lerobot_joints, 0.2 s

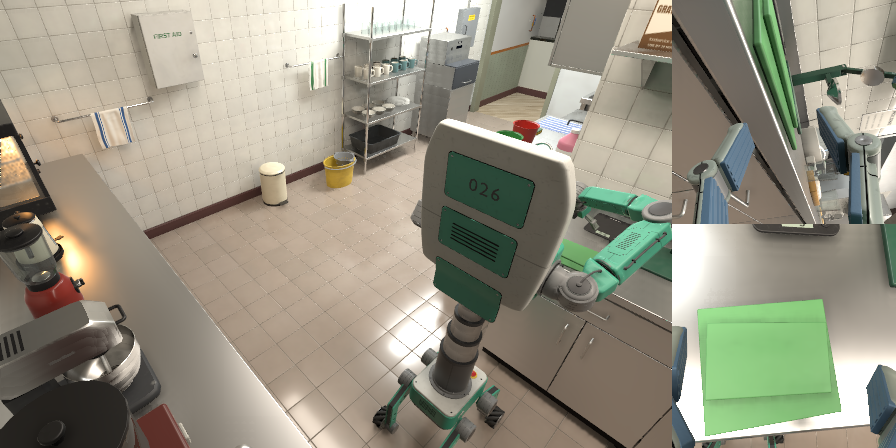R joints 121 17 63 97 79 71 94, 611 -111 190, 59 -14 -80, -23 -97 0, 116. L joints 58 17 71 116 138 -84 9, 440 -43 14, 91 -41 0, 0 0 100, 50. Torso joints 335. Base. Camera -1091 -421 1146, 54 61 -58, 75 -66 0
{"right_j1.pos": 120.7, "right_j2.pos": 17.5, "right_j3.pos": 63.4, "right_j4.pos": 97.2, "right_j5.pos": 79.0, "right_j6.pos": 70.7, "right_j7.pos": 94.2, "right_grip.pos": 100, "left_j1.pos": 58.1, "left_j2.pos": 16.8, "left_j3.pos": 70.7, "left_j4.pos": 116.0, "left_j5.pos": 138.2, "left_j6.pos": -84.1, "left_j7.pos": 9.3, "left_grip.pos": 43, "t1.pos": 334.8, "forward.pos": 0.0, "left.pos": 0.0, "turn_left.pos": 0.0}

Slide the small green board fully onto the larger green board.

{"done": true}
